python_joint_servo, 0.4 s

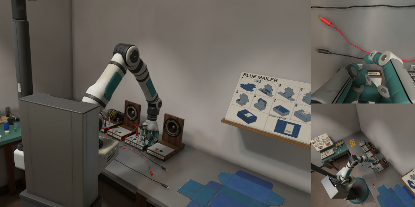R joints 15 34 108 -2 50 -32, 502 -129 120, -21 2 -98, 93 31 -19, 27, tips 0 24 109, 16 -5 146, -16 -18 81, -10 13 146, -16 -5 147. Torso joints 704. Base. Camera -720 -542 787, 91 29 -30, 33 -94 9
arm.servo_j([0.268, 0.600, 1.876, -0.041, 0.875, -0.555])
arm.gripper.move(0.027)
arm.move_thumb(0.000, 0.024, 0.109)
arm.move_index(0.016, -0.005, 0.146)
arm.move_middle(-0.016, -0.018, 0.081)
arm.move_ring(-0.010, 0.013, 0.146)
arm.move_little(-0.016, -0.005, 0.147)
torso.move(0.704)
base.move(0.000, 0.000, 0.000)

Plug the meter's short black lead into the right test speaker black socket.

arm.servo_j([0.171, 0.658, 1.854, -0.386, 0.931, -0.289])
arm.gripper.move(0.028)
arm.move_thumb(0.000, 0.028, 0.100)
arm.move_middle(-0.012, -0.017, 0.093)
arm.move_ring(-0.010, 0.014, 0.146)
arm.move_little(-0.015, -0.005, 0.147)
